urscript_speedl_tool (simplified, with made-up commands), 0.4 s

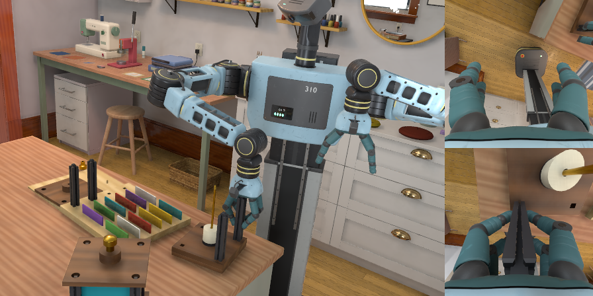R 107 634 1105, 0 100 -2, -89 1 45, 13, tips 18 -13 130, 19 16 130, -19 5 128, -19 -5 128. L 349 435 1091, 0 100 0, -96 0 29, 112, tips 19 66 131, 19 -66 131, -19 -66 131, -19 66 131. Base. Camera 712, 3 36 93, 100 -8 0

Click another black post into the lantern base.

right: speedl(in_tool([0.002, -0.001, -0.034, 0.00, 0.00, 0.00]), a=5)
right: rq_move(255)
right: set_thumb([0.000, 0.000, 0.000])
right: set_index([0.000, 0.000, 0.000])
right: set_middle([0.000, 0.000, 0.000])
right: set_ring([0.000, 0.000, 0.000])
left: speedl(in_tool([0.002, 0.000, 0.001, 0.00, 0.00, 0.00]), a=5)
left: rq_move(0)
left: set_thumb([0.000, 0.000, 0.000])
left: set_index([0.000, 0.000, 0.000])
left: set_middle([0.000, 0.000, 0.000])
left: set_ring([0.000, 0.000, 0.000])
set_base([0.000, 0.000, 0.000])
